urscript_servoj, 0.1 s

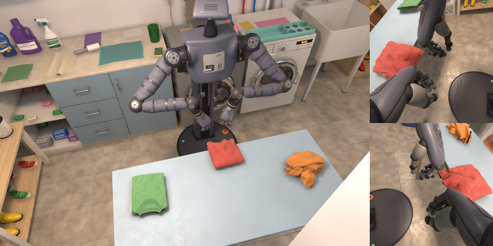R joints 32 52 -75 137 38 -69 41, 257 -102 35, -33 -5 -94, 69 67 -28, 8, tips 15 36 124, 21 58 126, 4 58 126, -13 59 122, -28 60 109. L joints 36 37 -80 133 34 -78 47, 258 28 36, -32 6 -95, -67 69 27, 8, tips 15 -36 125, 21 -58 126, 4 -59 125, -12 -59 122, -28 -61 109. Torso joints 730. Base. Camera 1254 -385 1237, -65 11 -75, 23 97 -6
servoj([0.5595, 0.9156, -1.3131, 2.3981, 0.6650, -1.2114, 0.7156]) # right
rq_move(235) # right
set_thumb([0.015, 0.036, 0.124]) # right
set_index([0.021, 0.058, 0.126]) # right
set_middle([0.004, 0.058, 0.126]) # right
set_ring([-0.013, 0.059, 0.122]) # right
set_little([-0.028, 0.060, 0.109]) # right
servoj([0.6280, 0.6408, -1.3948, 2.3146, 0.6007, -1.3557, 0.8226]) # left
rq_move(234) # left
set_thumb([0.015, -0.036, 0.125]) # left
set_index([0.021, -0.058, 0.126]) # left
set_middle([0.004, -0.059, 0.125]) # left
set_ring([-0.012, -0.059, 0.122]) # left
set_little([-0.028, -0.061, 0.109]) # left
set_torso([0.730])
set_base([0.000, 0.000, 0.0000])

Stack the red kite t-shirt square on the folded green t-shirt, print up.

servoj([0.5451, 0.9277, -1.3122, 2.4070, 0.6368, -1.1913, 0.7207]) # right
rq_move(231) # right
set_thumb([0.015, 0.034, 0.124]) # right
set_index([0.021, 0.059, 0.126]) # right
set_middle([0.004, 0.060, 0.126]) # right
set_ring([-0.013, 0.060, 0.122]) # right
set_little([-0.028, 0.062, 0.109]) # right
servoj([0.6157, 0.6532, -1.3971, 2.3265, 0.5688, -1.3387, 0.8267]) # left
rq_move(232) # left
set_thumb([0.015, -0.035, 0.125]) # left
set_index([0.021, -0.059, 0.126]) # left
set_middle([0.004, -0.060, 0.125]) # left
set_ring([-0.012, -0.060, 0.122]) # left
set_little([-0.028, -0.062, 0.109]) # left
set_base([0.000, 0.000, -0.0004])
